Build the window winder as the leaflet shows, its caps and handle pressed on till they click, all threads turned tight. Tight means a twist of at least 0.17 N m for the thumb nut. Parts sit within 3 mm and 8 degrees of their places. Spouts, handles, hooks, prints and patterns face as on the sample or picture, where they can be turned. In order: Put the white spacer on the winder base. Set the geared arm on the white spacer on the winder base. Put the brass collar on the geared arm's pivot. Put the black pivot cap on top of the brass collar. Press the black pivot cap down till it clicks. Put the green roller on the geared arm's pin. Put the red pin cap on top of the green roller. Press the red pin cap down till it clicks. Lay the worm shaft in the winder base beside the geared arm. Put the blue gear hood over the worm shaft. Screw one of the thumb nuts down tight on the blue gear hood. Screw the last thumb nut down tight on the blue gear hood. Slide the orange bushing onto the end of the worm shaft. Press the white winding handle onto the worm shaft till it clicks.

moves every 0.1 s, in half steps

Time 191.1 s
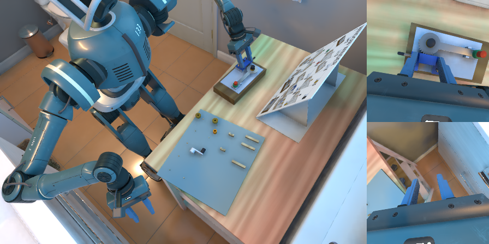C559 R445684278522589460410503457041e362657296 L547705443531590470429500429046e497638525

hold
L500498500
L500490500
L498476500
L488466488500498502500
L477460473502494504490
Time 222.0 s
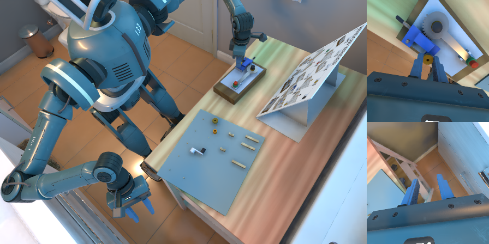C559 R445684278522589460410503457041e362656296 L538703442501600500465500406021e512638512

L502500500500566502500
L502500500500566502500
L502500500500566502500
L502500500500566502500
Re500502500 L502500500500566502500e502494498
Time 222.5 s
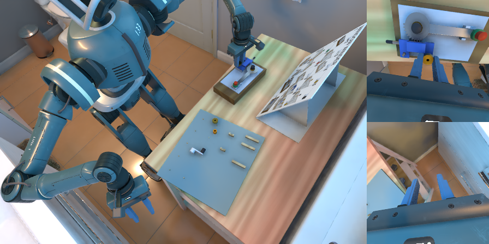C559 R445684278522589460410503457041e362656296 L538703442501600500418501443021e512638512

L502500500500566502500
L500500500500566502500
L500500500500568502500
L500500500500568502500
L500500500500484500500
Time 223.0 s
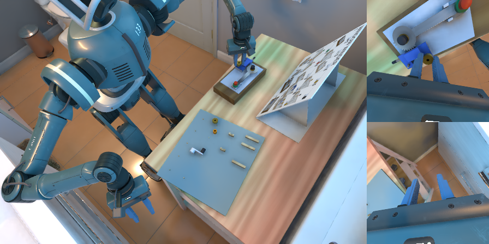C559 R445684278522589460410503457041e362657296 L538703442501600500400501498021e512637512

L500500500500456500500
hold
hold
hold
L500500500500510500500
